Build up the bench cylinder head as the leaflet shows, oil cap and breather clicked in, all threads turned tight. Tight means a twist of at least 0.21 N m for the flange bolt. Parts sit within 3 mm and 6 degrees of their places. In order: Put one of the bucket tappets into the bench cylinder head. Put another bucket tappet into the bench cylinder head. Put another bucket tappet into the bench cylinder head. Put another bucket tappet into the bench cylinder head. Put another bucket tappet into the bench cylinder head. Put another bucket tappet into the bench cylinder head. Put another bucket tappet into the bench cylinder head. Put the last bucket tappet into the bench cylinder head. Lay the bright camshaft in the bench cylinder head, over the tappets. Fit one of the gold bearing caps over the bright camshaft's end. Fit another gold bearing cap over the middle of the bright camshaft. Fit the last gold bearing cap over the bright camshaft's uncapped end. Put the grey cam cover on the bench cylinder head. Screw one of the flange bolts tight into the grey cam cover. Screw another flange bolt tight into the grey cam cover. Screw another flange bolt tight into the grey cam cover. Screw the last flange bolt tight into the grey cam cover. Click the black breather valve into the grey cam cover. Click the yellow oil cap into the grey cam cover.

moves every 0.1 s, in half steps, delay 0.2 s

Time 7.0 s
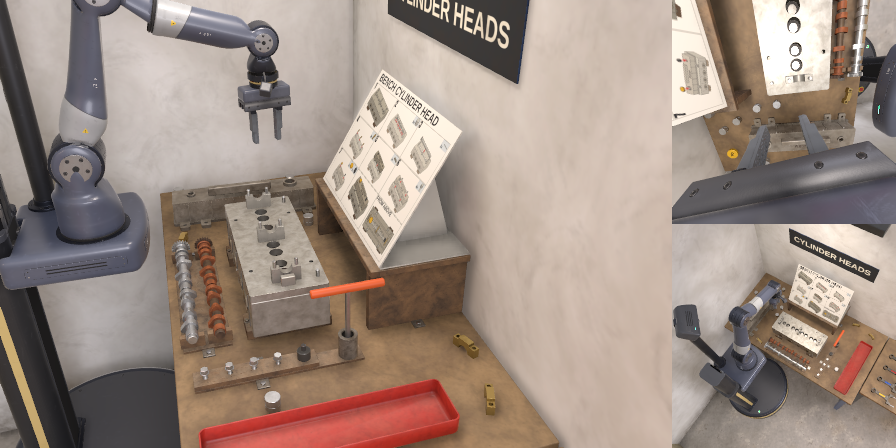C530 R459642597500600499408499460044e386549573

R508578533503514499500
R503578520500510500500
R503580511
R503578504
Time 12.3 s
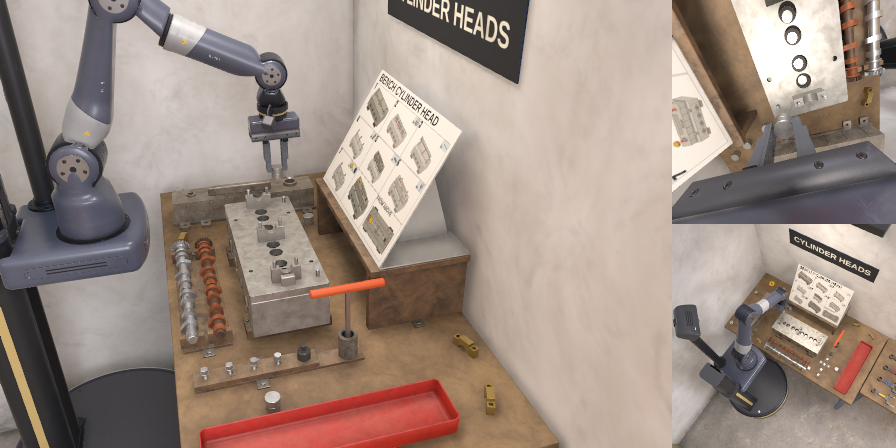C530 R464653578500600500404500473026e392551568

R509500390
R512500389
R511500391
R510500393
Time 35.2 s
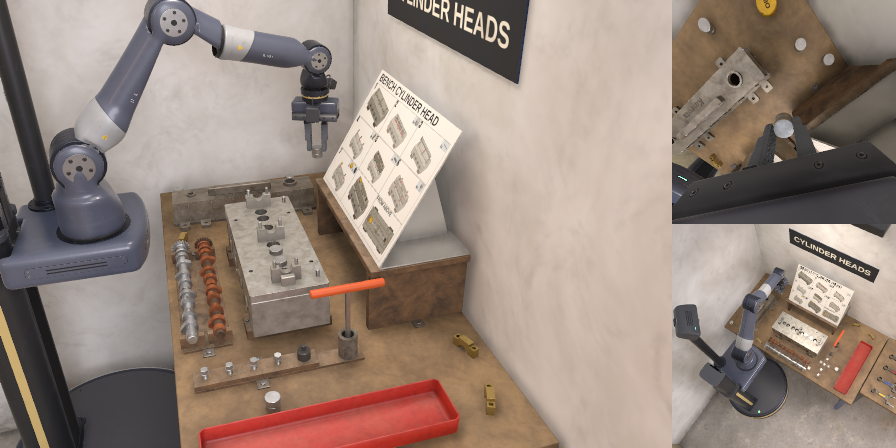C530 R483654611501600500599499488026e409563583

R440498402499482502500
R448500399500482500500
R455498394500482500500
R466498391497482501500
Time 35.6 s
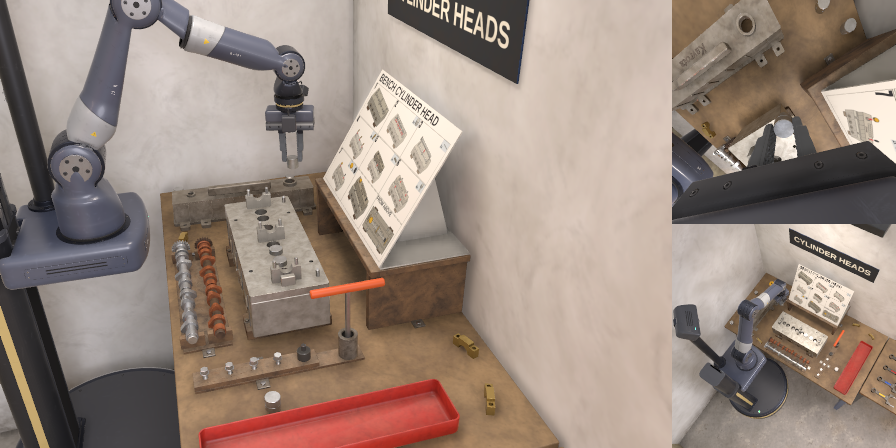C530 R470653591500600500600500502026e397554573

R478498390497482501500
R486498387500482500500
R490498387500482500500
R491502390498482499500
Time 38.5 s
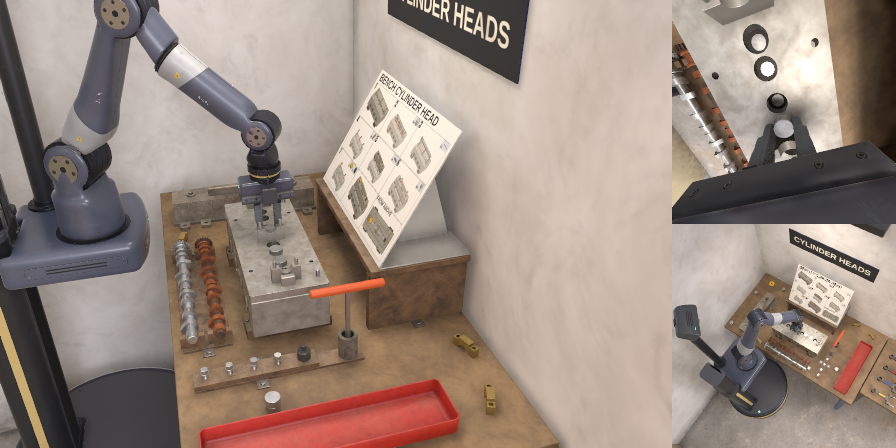C530 R462674545500600500596500528026e402556556

hold
R499500502500500500514
hold
hold
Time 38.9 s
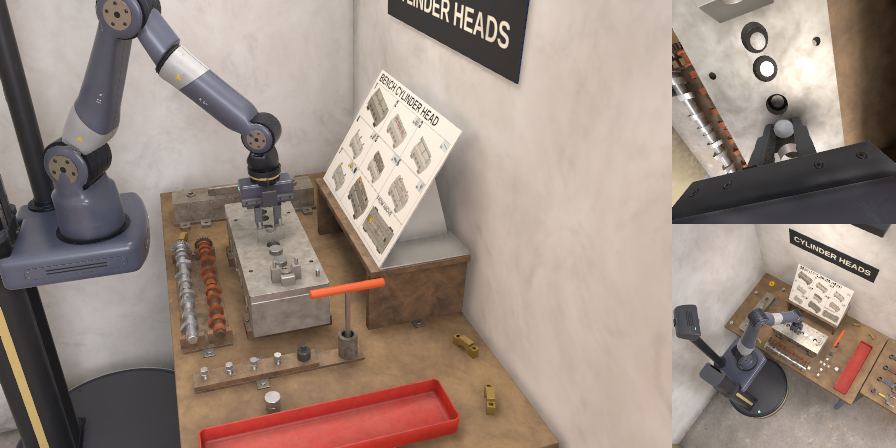C530 R462674545500600499596500528030e402556556

hold
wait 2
R498486499500500500504
R498468499
R498442504500504500500
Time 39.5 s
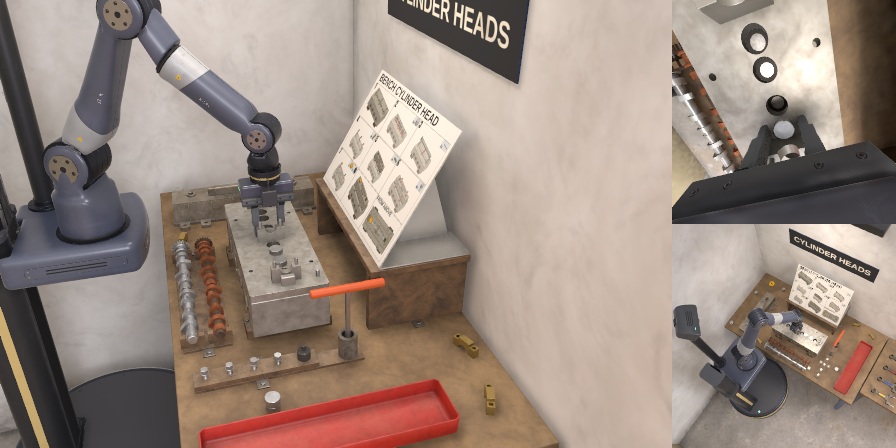C530 R462674545500600500596500528042e402556556

R495422513502508501500
R491416540502518501500
R488426568504532500500
R483458590506542501500
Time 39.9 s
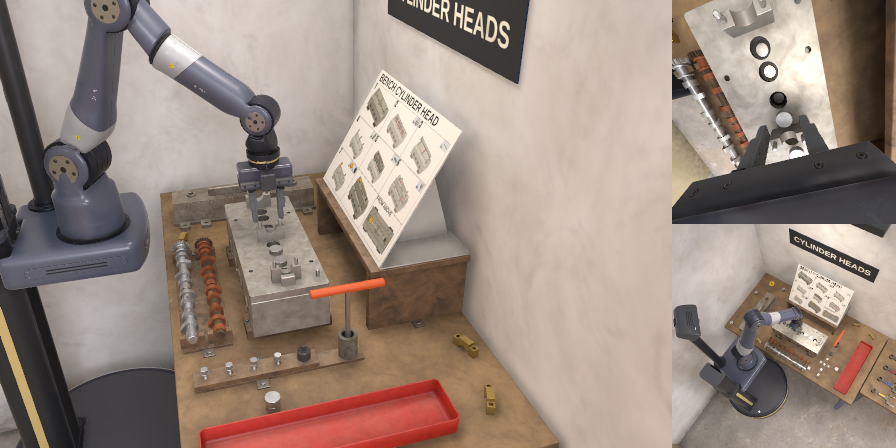C530 R461661547500600500597500524044e392551558

R482490601506548501500
R483510608506552501500
R484518606507552499500
R486524605507552499500
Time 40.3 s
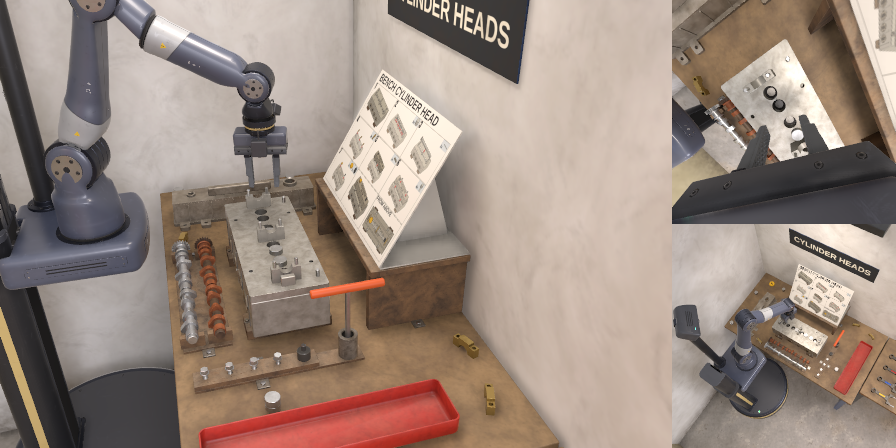C530 R458653568500600504600500491044e387549565

R490526607508554497500
R502528606508558497500
R514528604509562496500
R536530597507566495500
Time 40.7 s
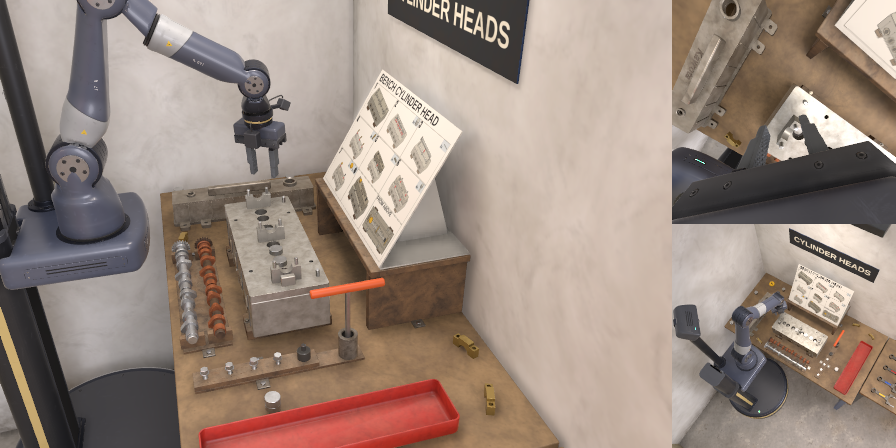C530 R456659591504600507588500452044e388550572

R554532588505570494500
R572532575505570494500
R586530560506568492500
R597528543505564491500
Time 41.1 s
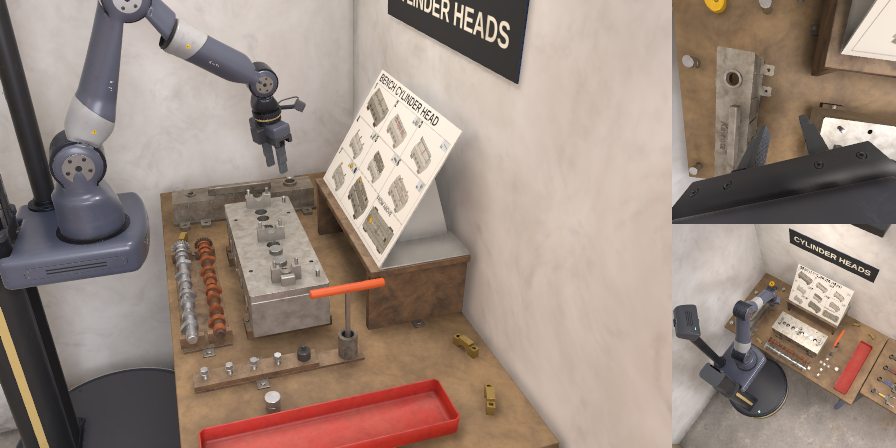C530 R465665612512599507554500416044e399556582

R602526530502558492500
R608524522502556492500
R609522515502554492500
R608522513500552491500
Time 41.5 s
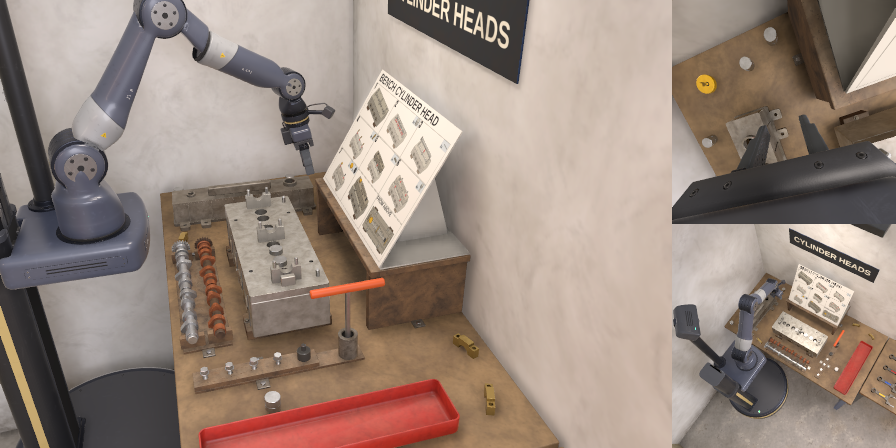C530 R490672621520598501505500400044e413569590

R606524512499552493500
R598530510499548493500
R588540507498542495500
R565556504498532495500
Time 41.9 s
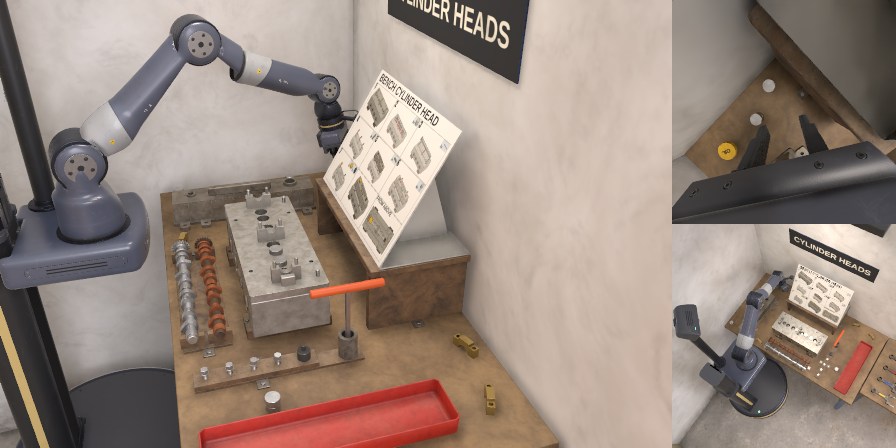C530 R510677624523597493471500404044e428588596

R540566500500520496500
R516552499
R504536497
R499516497
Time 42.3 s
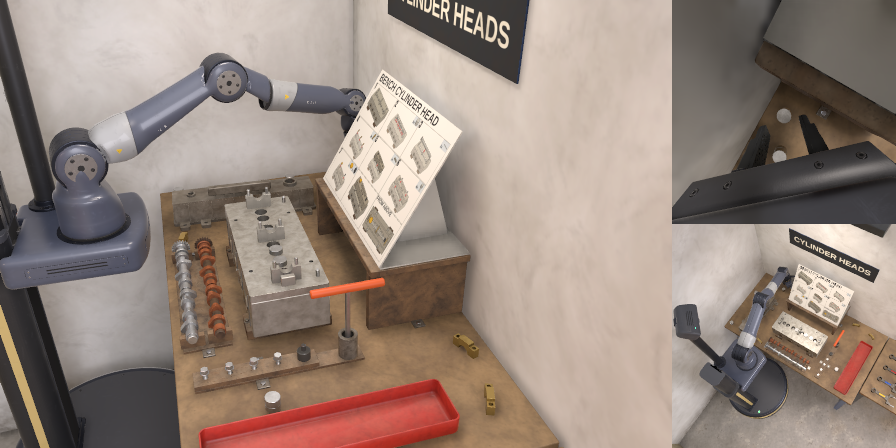C530 R522689625524596487452500412044e436606600

hold
hold
hold
hold
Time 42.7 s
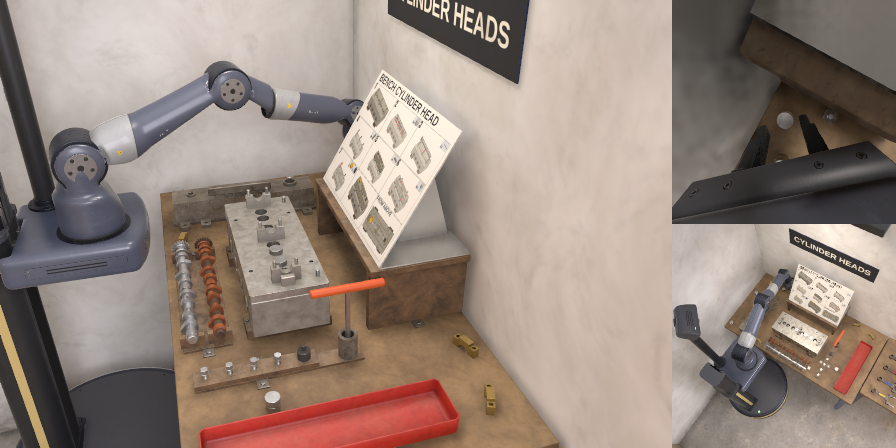C530 R523693625524596487452500412044e436607600

hold
hold
R499498497
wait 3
R499516497
R502532496498502499500
R502540496
R501532498500500500500
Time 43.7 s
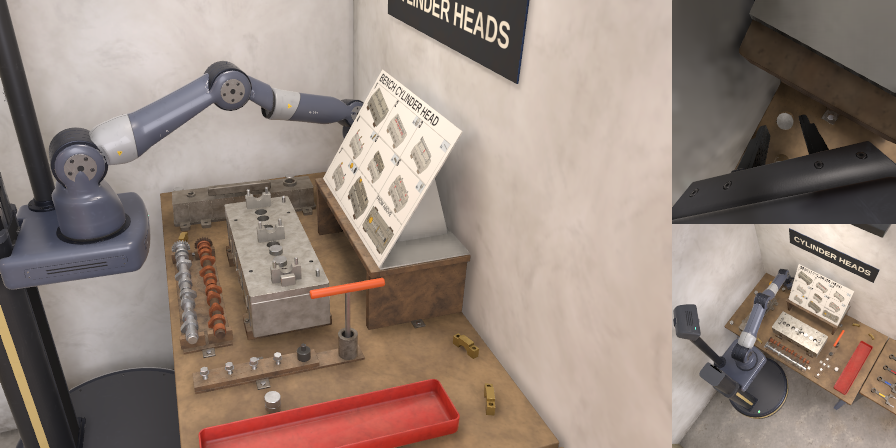C530 R523695625524596487452500412044e437609600

R499520497
hold
hold
hold
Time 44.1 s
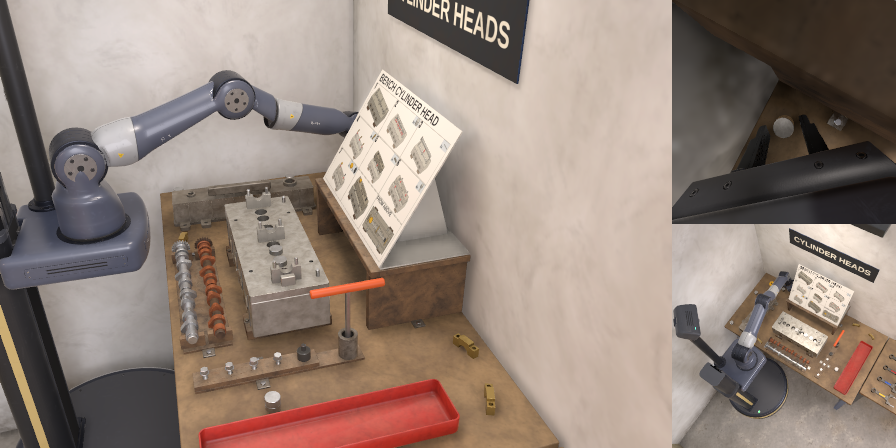C530 R523702625524596486452499412044e438613600

R498498499500500500473
hold
hold
hold
hold
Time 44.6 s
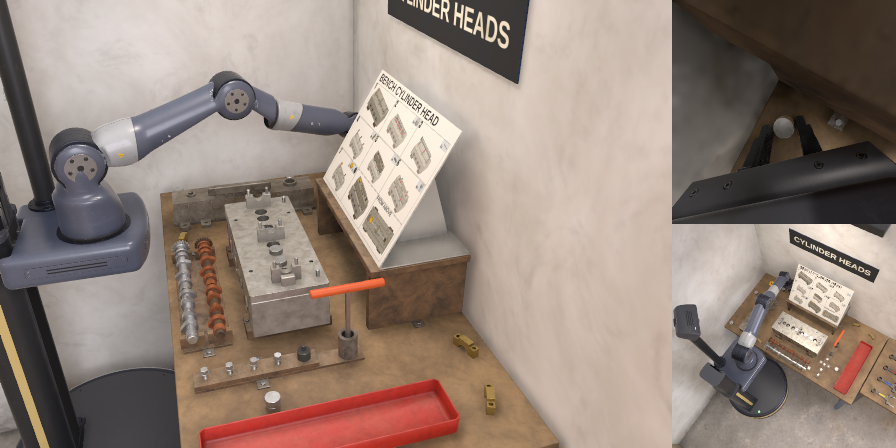C530 R523702625524596486452499412028e438613600

hold
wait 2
R499484497
R499466497
R498438499
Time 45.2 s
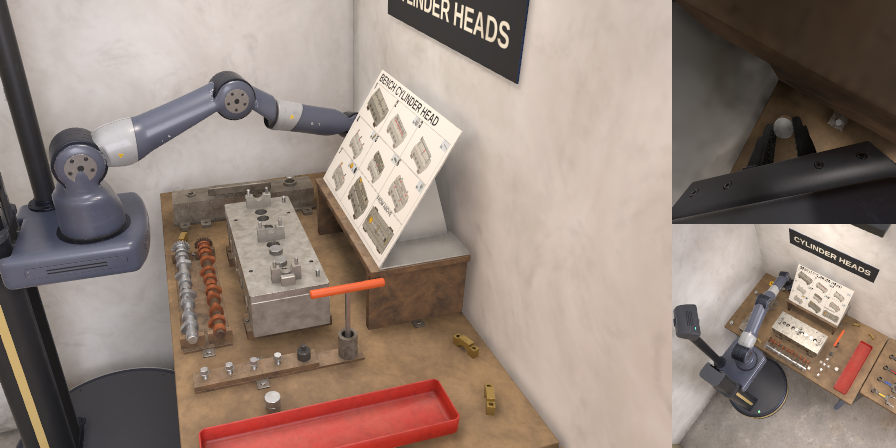C530 R523701625524596486452499412026e438612600

R498414499
R496394498
R493388496
R483390494500504500500
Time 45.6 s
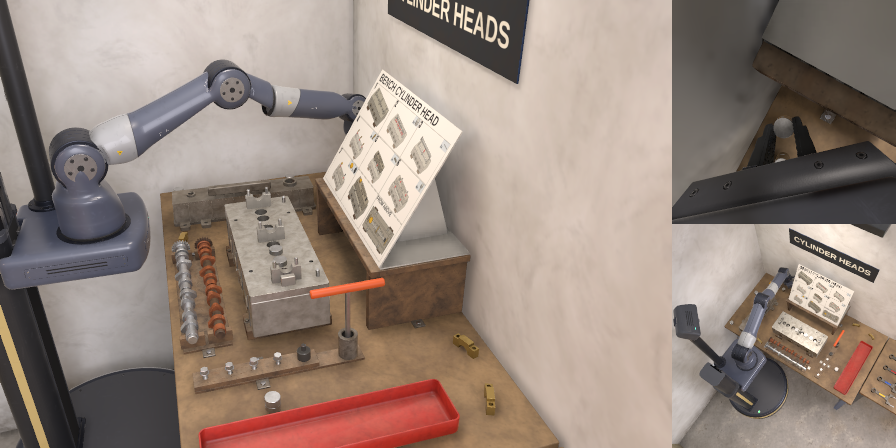C530 R523680625524596486452500412026e435603599

R470396489500508500500
R447406482500510500500
R425422475500514500500
R408446469499520502500
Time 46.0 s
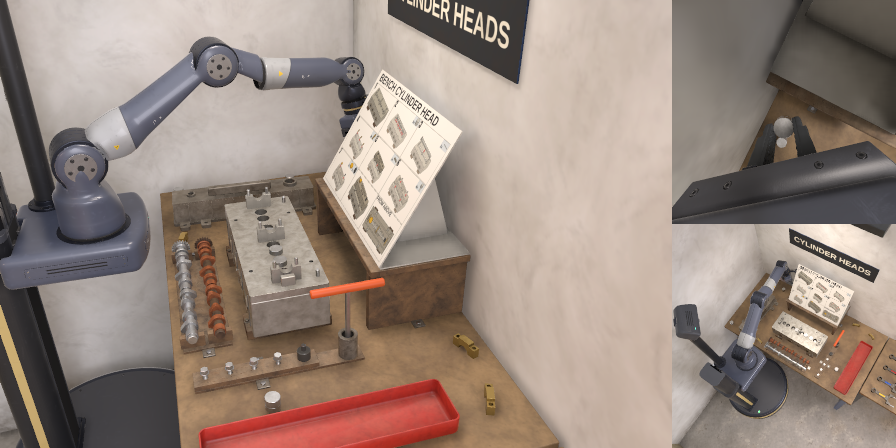C530 R517661623524596485448500415026e427587596

R398468466499522502500
R391484462500522500500
R391494458500524500500
R397498447499526502500
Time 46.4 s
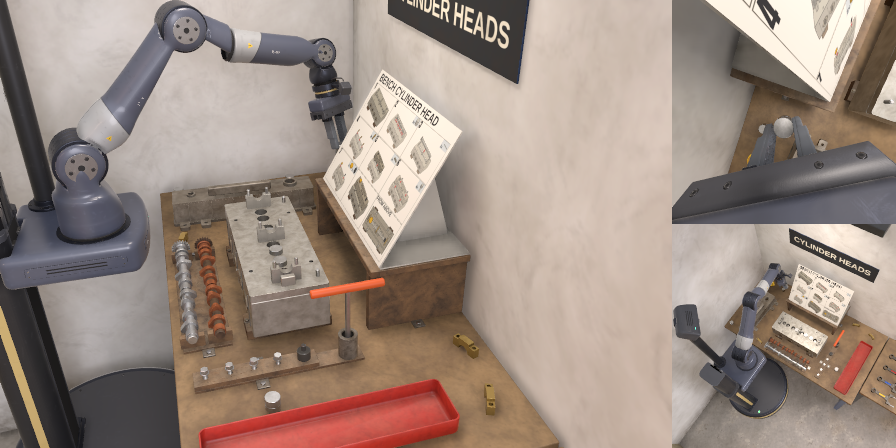C530 R495653616521596482435500424026e412567591

R405500436499526502500
R418498424500526500500
R428498412500526500500
R441498400499526502500
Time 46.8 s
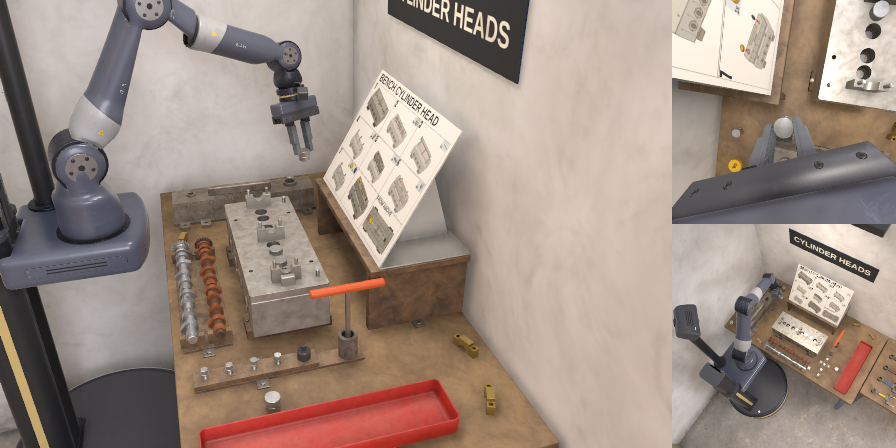C530 R475653603518596478422500438026e398556583

R457498395499526502500
R469498390500524500500
R478498390500522500500
R481498387500524500500
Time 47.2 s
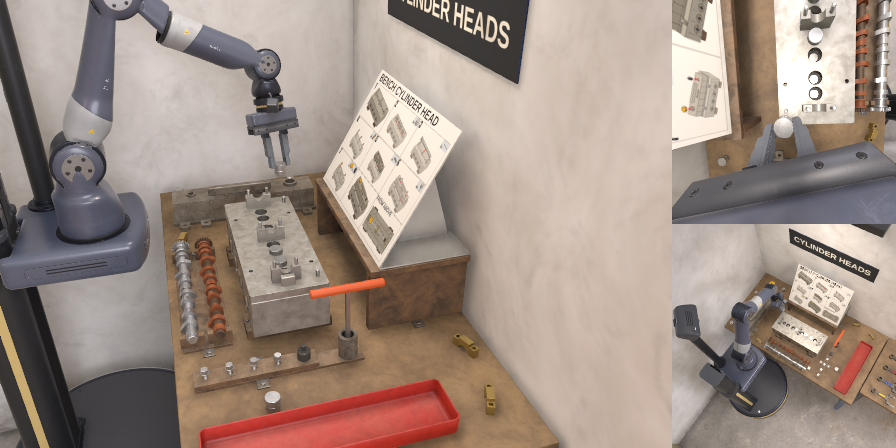C530 R464653581513596475411500454026e389550573

R482502390500522500500
R485518407497518501500
R488536427497514501500
R494548459500508500500
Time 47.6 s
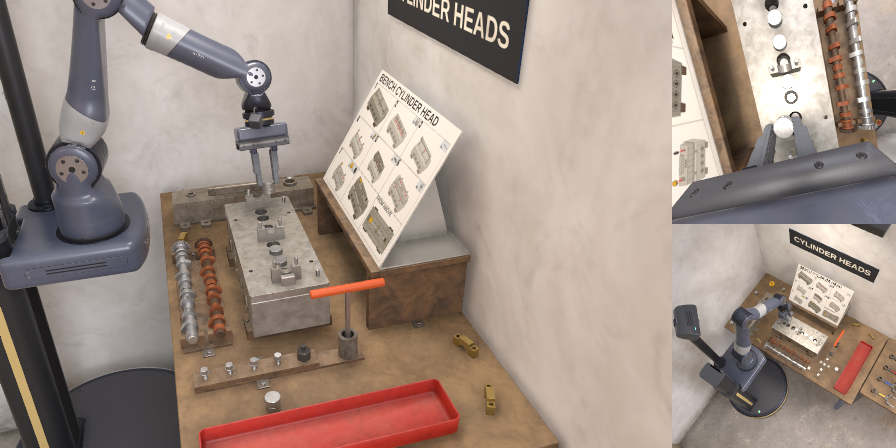C530 R460654558508596474405500468026e386549566

R497550483500504500500
R500542496
R500532500
R498518499
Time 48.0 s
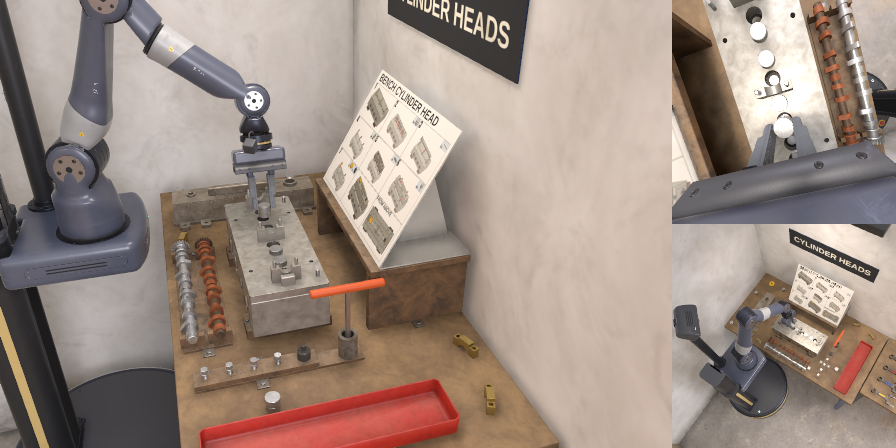C530 R459665553507596473404499472026e392551565

hold
hold
R500498500
hold
hold
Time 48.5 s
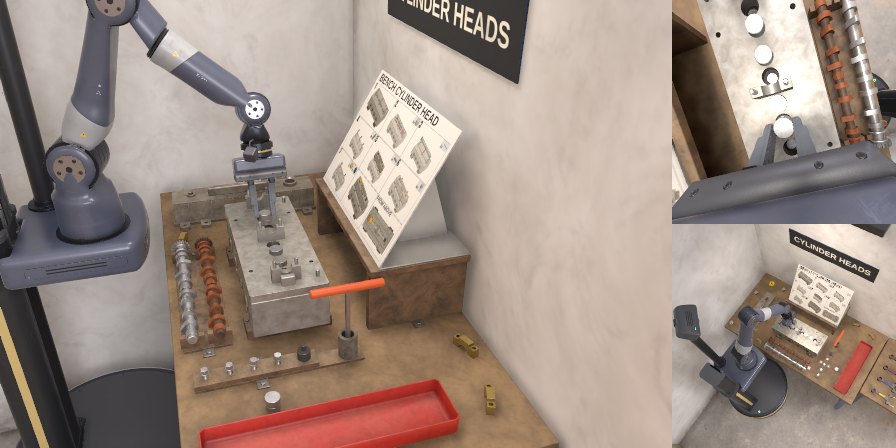C530 R459667553507596473404499472026e394552565

hold
R501508498
R503520499
R503522499
R500520500
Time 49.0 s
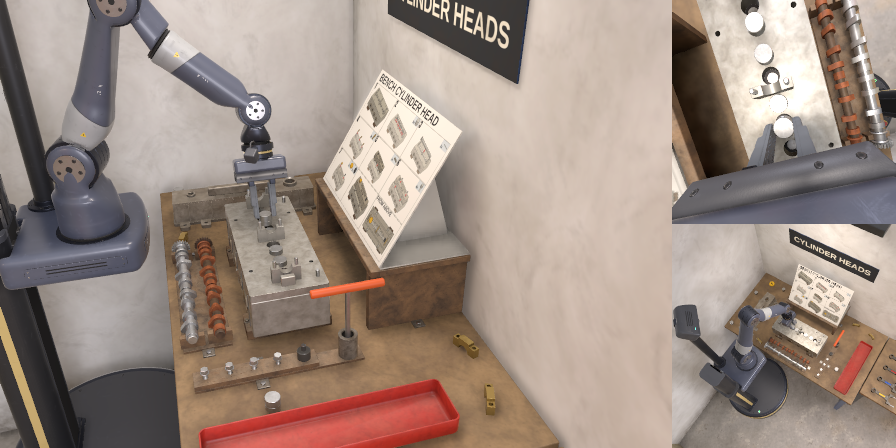C530 R459669553507596473404499472026e396553565

R498516499
R500514500
R500508500
R500502500
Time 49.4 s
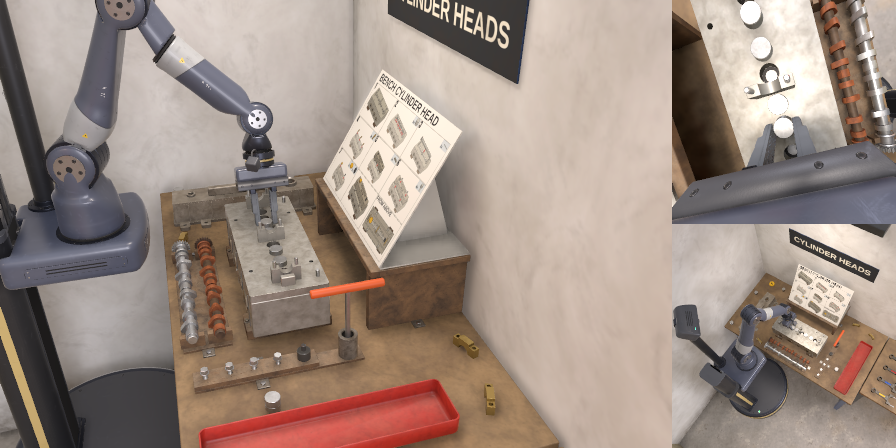C530 R460673552507596473404499472026e398554565

hold
hold
R500498500501500498514
hold
R500500500500500500500
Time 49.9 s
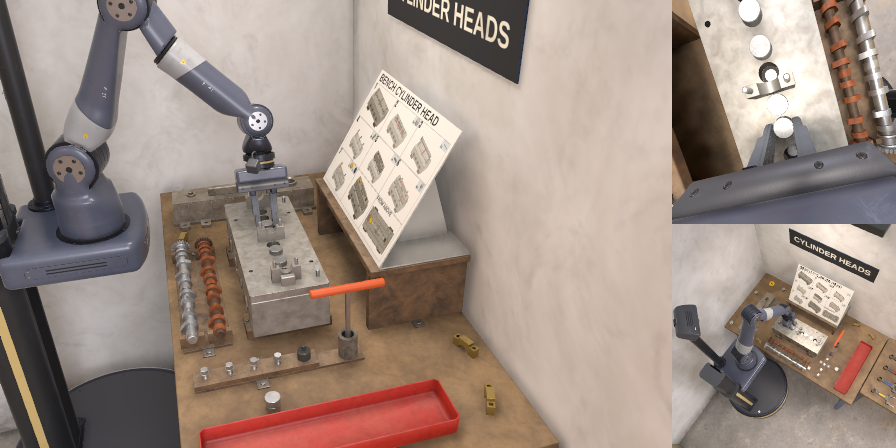C530 R460673552507596473404500472029e399554565

R498500499
hold
hold
hold
R498486499500500500504
